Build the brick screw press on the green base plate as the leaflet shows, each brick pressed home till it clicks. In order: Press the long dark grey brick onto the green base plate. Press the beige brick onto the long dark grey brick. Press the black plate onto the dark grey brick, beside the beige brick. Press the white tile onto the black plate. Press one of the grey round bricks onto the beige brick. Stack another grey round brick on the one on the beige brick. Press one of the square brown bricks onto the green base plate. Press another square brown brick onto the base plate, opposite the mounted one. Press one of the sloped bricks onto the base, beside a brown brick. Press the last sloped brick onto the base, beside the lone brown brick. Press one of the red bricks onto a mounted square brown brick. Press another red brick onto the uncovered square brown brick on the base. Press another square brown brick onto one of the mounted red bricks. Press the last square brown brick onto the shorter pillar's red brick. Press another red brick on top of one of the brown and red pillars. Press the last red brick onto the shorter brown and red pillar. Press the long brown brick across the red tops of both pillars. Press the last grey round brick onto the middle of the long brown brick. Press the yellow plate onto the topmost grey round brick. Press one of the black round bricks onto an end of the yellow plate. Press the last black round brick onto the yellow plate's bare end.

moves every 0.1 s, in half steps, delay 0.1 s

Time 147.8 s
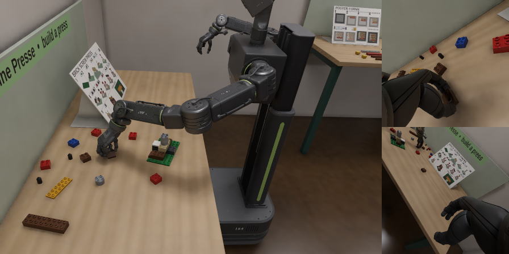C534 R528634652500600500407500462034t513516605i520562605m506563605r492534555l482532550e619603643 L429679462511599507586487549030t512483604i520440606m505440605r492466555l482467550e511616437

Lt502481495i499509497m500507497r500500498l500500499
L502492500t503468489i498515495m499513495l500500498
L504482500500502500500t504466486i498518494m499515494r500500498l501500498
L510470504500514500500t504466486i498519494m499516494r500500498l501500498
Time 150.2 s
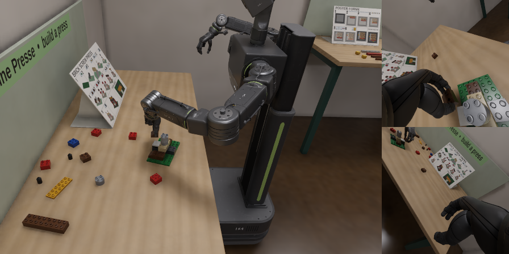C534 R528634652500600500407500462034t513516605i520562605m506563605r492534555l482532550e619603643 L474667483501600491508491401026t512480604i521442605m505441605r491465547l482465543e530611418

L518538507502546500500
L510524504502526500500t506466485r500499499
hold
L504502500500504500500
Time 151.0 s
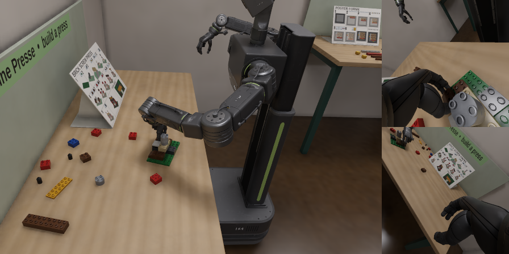C534 R528634652500600500407500462034t513516605i520562605m506563605r492534555l482532550e619603643 L478674485498600492476492403026t514480604i521442606m505442605r491464547l482465543e527616421

L506502502496500496500
L508506502494500492500
L508506502494500492500
L506506502494500492500
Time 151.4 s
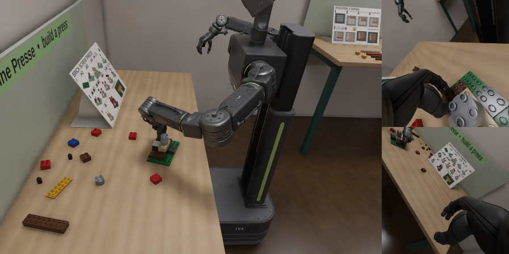C534 R528634652500600500407500462034t513516605i520562605m506563605r492534555l482532550e619603643 L479675486500600491476491403026t514480604i519441606m505442605r491464547l482465543e526616422

L506506500
L504506500t502467486m500516494
L504508500
L502510500
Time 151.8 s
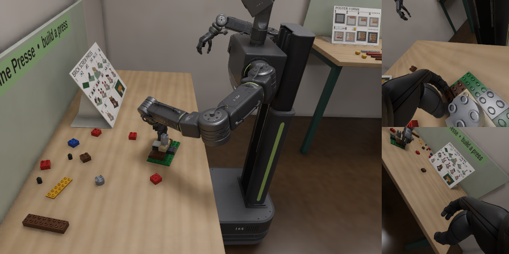C534 R528634652500600500407500462034t513516605i520562605m506563605r492534555l482532550e619603643 L480676486504599488476489404026t514480604i519442606m505442605r491464547l482465543e525616423

L502512500
L502514500e496496502
L502518498e498500502
L500518498t502466486i499518494m498515494
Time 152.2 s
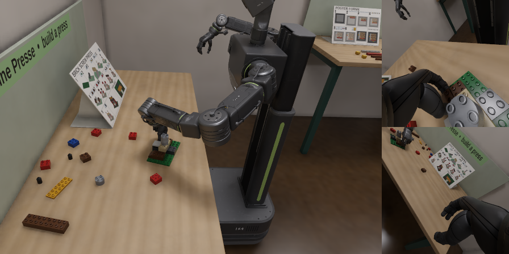C534 R529634652500600500407500462034t513516605i520562605m506563605r492534555l482532550e619603643 L480677486504599488476489404026t513481604i519442605m506443605r491464547l482465543e525616423

L500518498
hold
hold
L500508496
L500498496
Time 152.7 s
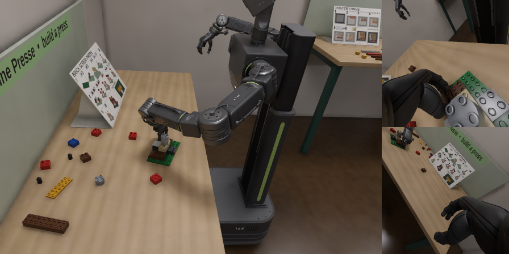C534 R529634652500600500407500462034t513516605i520562605m506563605r492534555l482532550e619603643 L480677486503599488476489404026t513482604i520443605m505444604r491464547l482465543e525616423

L500494496
L500492498
L500490498
L502488500t505466486i497518494m500516493
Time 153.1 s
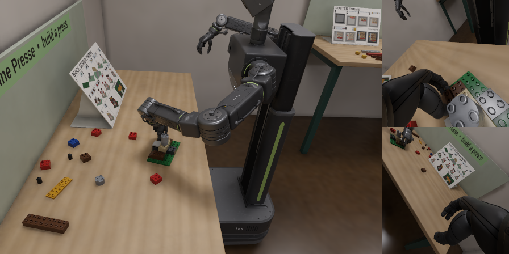C534 R528634652500600500407500462034t513516605i520562605m506563605r492534555l482532550e619603643 L480677486504599488476489404026t512481604i520443605m505443605r491464547l482465543e525616423

hold
L502494500
hold
hold
L504502500500502496500
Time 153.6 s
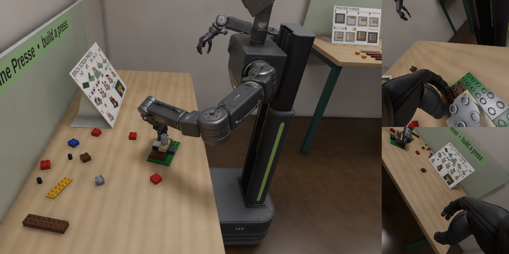C534 R528634652500600500407500462034t513516605i520562605m506563605r492534555l482532550e619603643 L480675486504599488476489404026t512481604i519443605m505443605r491464547l482465543e525615423

L506506502500502494500
hold
L504506500500500496500
L502506500
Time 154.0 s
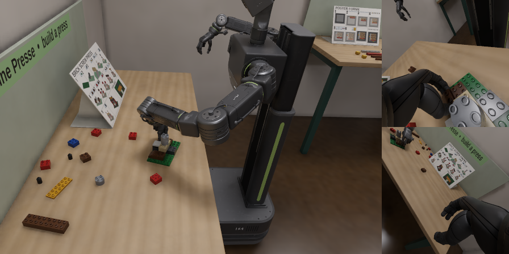C534 R528634652500600500407500462034t513516605i520562605m506563605r492534555l482532550e619603643 L480676486506599488475490404026t512481604i519443605m505443605r491464547l482465543e524616424

L502508500
L502512500
L502514498
L502516498
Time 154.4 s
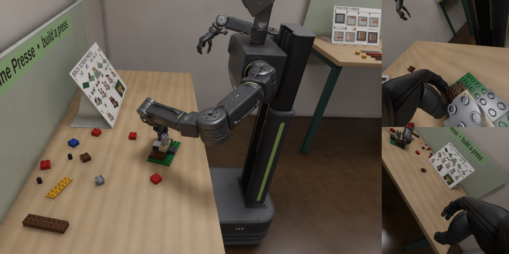C534 R528634652500600500407500462034t513516605i520562605m506563605r492534555l482532550e619603643 L480677486507599488475490404026t513481604i519443605m505443604r491464547l482465543e524616424

L502518498
hold
hold
L500512498
hold
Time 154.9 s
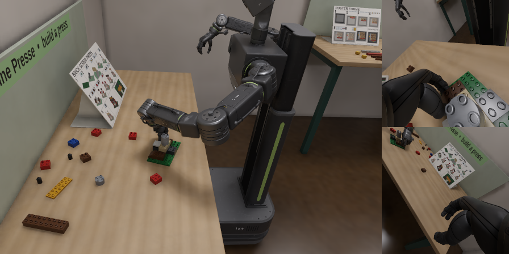C534 R529634652500600500407500462034t513516605i520562605m506563605r492534555l482532550e619602643 L480678486507599488475490404026t513482604i519443605m505443604r491464547l482465543e524617424

hold
L502506498t503473491i499513496m499512496
L502500498t501490498i500505499m500504499
L502498498t500501500i500499500m500499500
Lt500501500
Lt500501500i499498500m500499500
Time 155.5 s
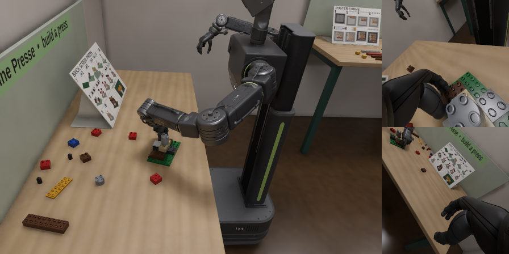C534 R528634652500600500407500462034t513516605i520562605m506563605r492534555l482532550e619603643 L480678486507599487475490404029t513483604i520442605m505442604r491464547l482465543e524617424

L502498500t500502500i500498500m500498500
L502492500t500504499i500496500m500496500
L500482500m500498500
L490464508502496504500t500503499
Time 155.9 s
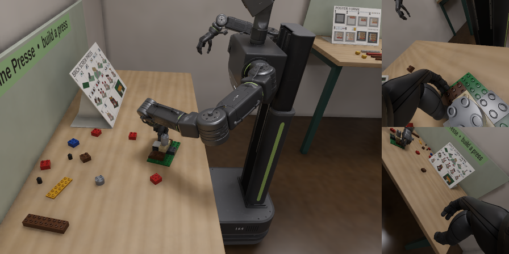C534 R528634652500600500407500462034t513516605i520562605m506563605r492534555l482532550e619603643 L480678486507599487475489404035t513487604i520439605m505439604r491464547l482465543e524616424

L477446519504490508500t500501500m500501500
L452438540509484514500t500499501m500500501r500501504l500500501e480478511
L431440557511478520500t500497501m500499501r500501503l500502505e467480524
L413452572513474521500m500498501r500502506
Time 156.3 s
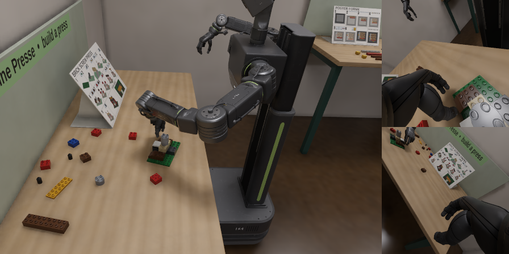C534 R528634652500600500407500462034t513516605i520562605m506563605r492534555l482532550e619603643 L475669490503599490481491402037t513488604i520437605m505439605r491465549l482465544e523614424

L410468576513472523500t500497500r500500503l500500502
L419488568511476522500m500499500r500500503l501500501
L439506555509482520500r500500502l501500501
L464512534505488514500
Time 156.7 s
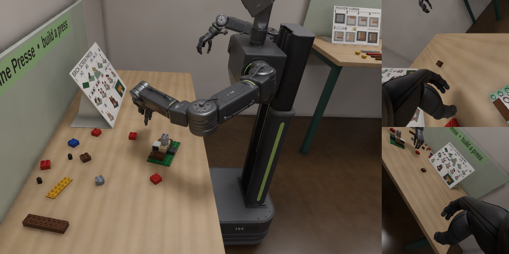C534 R528634652500600500407500462034t513516605i520562605m506563605r492534555l482532550e619603643 L461665502492600496496496400035t513485604i520437605m505437605r491466553l482467548e516613431

Lr500500501l500500501
Lr500500501l500500501
L500500500l500500501
hold
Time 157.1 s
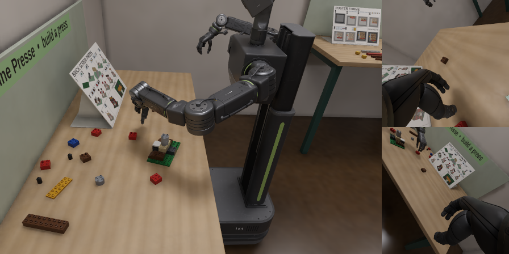C534 R528634652500600500407500462034t513516605i520562605m506563605r492534555l482532550e619603643 L457666505488599497500497400034t513484604i520437605m505437605r491466555l482467549e514614434

hold
B501500503
B502499511
B504498524
B507498537
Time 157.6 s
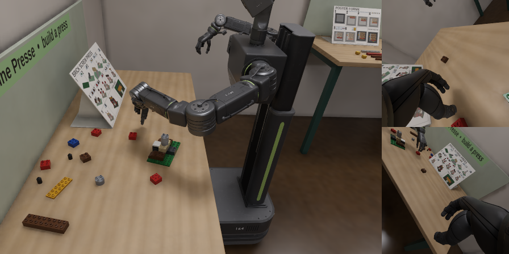C534 R525634651500600500408500460034t513516605i520562605m506563605r492534555l482532550e617603643 L457666503488599497502497400034t513484604i520437605m505437605r491466555l482467550e515615433

B509497548
B511496558
B512496567
B514496573
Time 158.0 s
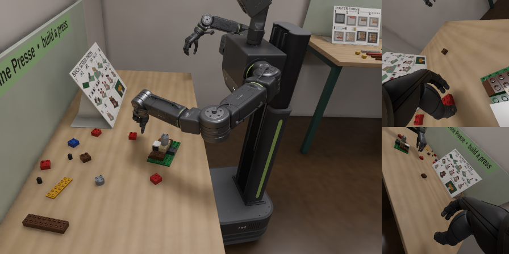C534 R505634642500600500415500447034t513516605i520562605m506563605r492534555l482532550e599603647 L459666485488599495517497401034t513484604i520437605m505437605r491466555l482467550e525615425

B515496577
B515496579
B514496579
B514496576
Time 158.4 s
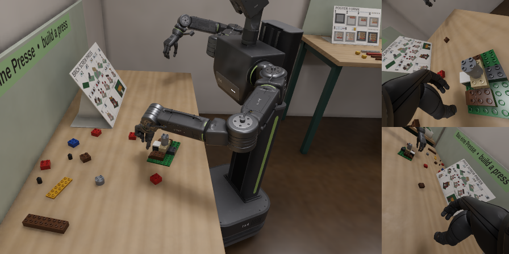C534 R476634622500600500429500429034t513516605i520562605m506563605r492534555l482532550e568603648 L468666459490599493539497408034t513484604i520437605m505437605r491466555l482467550e545615416

B514496572
B512496565
B510496557
B509497546
